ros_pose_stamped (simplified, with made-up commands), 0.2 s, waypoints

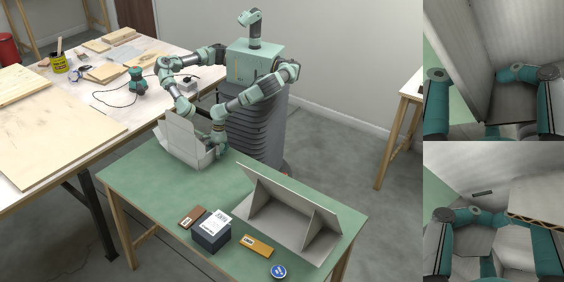R 580 -142 5, 30 -7 -95, -46 86 -21, 3, tips 0 -7 128, 3 3 127, -13 -11 132. L 516 50 9, 18 3 -98, 0 -100 -3, 15, tips 0 13 129, 13 -13 134, -12 -10 132. Base. Camera 1721 836 1236, -65 -44 -62, -53 85 -4
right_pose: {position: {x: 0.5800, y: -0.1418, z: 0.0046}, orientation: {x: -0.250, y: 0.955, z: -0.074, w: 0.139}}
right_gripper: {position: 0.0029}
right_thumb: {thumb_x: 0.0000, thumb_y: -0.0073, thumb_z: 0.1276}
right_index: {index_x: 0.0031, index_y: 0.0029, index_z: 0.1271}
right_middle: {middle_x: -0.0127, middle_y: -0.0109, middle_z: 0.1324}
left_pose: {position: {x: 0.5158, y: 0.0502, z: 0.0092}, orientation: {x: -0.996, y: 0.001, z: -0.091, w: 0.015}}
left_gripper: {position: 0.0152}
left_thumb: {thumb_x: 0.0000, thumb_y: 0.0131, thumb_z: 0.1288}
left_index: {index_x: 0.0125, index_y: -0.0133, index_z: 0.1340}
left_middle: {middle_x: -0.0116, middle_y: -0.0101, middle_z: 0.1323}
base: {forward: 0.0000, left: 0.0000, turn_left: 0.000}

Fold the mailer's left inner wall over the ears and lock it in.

right_pose: {position: {x: 0.5754, y: -0.1404, z: -0.0091}, orientation: {x: -0.253, y: 0.956, z: -0.072, w: 0.130}}
right_gripper: {position: 0.0121}
right_thumb: {thumb_x: 0.0000, thumb_y: 0.0044, thumb_z: 0.1199}
right_index: {index_x: -0.0108, index_y: -0.0064, index_z: 0.1135}
right_middle: {middle_x: 0.0224, middle_y: -0.0132, middle_z: 0.1039}
left_pose: {position: {x: 0.5365, y: 0.0448, z: 0.0121}, orientation: {x: -0.990, y: 0.009, z: -0.137, w: 0.018}}
left_gripper: {position: 0.0009}
left_thumb: {thumb_x: 0.0000, thumb_y: 0.0141, thumb_z: 0.1292}
left_index: {index_x: 0.0105, index_y: -0.0047, index_z: 0.1305}
left_middle: {middle_x: -0.0016, middle_y: -0.0016, middle_z: 0.1238}
base: {forward: 0.0001, left: 0.0000, turn_left: 0.000}
